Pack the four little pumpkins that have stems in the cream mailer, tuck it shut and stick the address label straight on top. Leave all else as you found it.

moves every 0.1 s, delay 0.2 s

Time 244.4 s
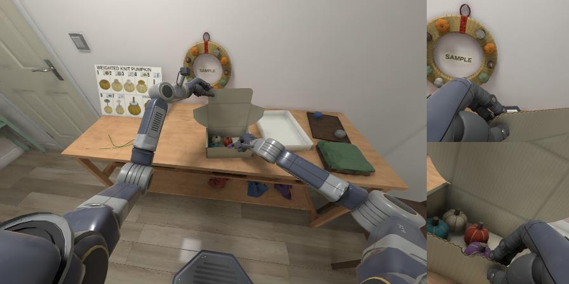C546 R535634364475594523503477597000t515538623i525550625m506551624r490541557l479541552e608597275 L502580400581556518504527404000t516460624i526447626m504450624r490459557l479460552e440606306

L499502489517500500500
Rr500501499 L500503489517500501500i493522489m500510494r499499499
L501503489517501501500m498508496r500499500
L501504489518501501500m499509495
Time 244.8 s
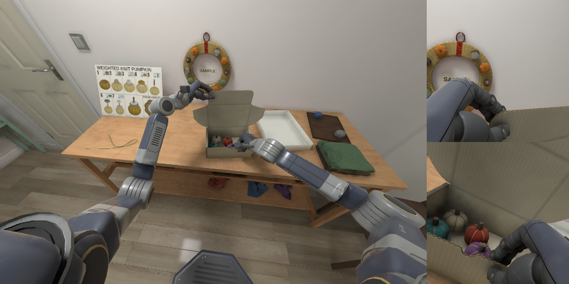C546 R535634364475594523503477597000t515539623i524550625m506551624r490542557l478542551e608597275 L502581396581550532503550414000t517460624i525446626m507450623r490458556l478458551e441615299

L500505490518500501500t500468483m502511493
L500507489517500501500
L501509488517501501500t499469484i494524488m501510495
L501511489518501501500t498469484m500508496
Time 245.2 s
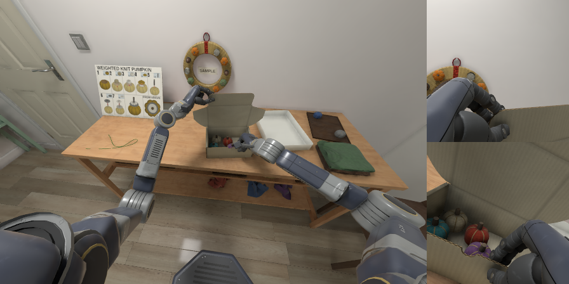C546 R535634364475594523503477597000t515539623i524550625m506551625r490542556l478542551e608597275 L502581392580540544502571430000t518459624i524445626m505451623r490457556l478458551e441622291

L500513491517500501500
L500515492517500501500
L501518492517500501500t496472485i494526487
L501522492517500501500
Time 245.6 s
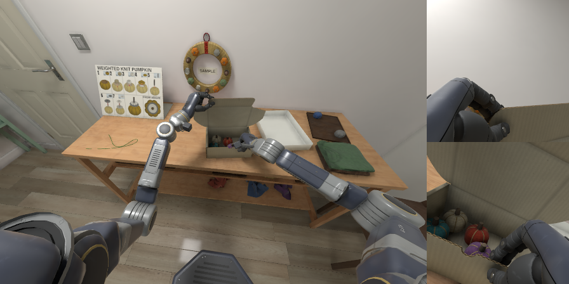C546 R535634364475594523503477597000t515539623i524550625m506551625r490542556l478542551e608597275 L502584388580529552501587450000t519457623i524444627m506449624r490457556l478458551e443627284

L500525493517500501500
L500526496515500500500t496473486m498513493
L500522499512500500500i494524488m498515491
L499510501502500500500t498472485i494521489m499518490
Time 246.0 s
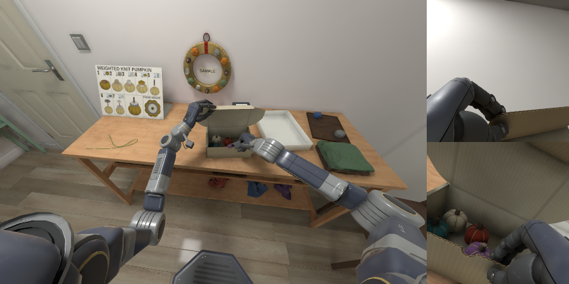C546 R535634364475594523503477597000t515539623i524550625m506551625r490542556l478542551e608597276 L502591385580515558501597474000t517457623i524446626m507445626r490457556l478458551e451631278

L499497502492501500500i495519491m501520489
L499488503486501500500t502470484m498517491e487499503
L499484504483500500500
L498484505484500500500
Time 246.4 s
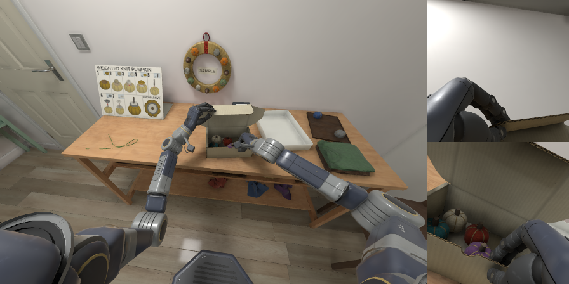C546 R535634364475594523503477597000t515539623i524550625m506551625r490542556l478542551e608597275 L503592385580517557501596470000t512460624i524450625m506446625r490457556l478458551e450631277

L498486504488500499500
L499491502493500499500t504469483m499514492
hold
Li494519490m500515491
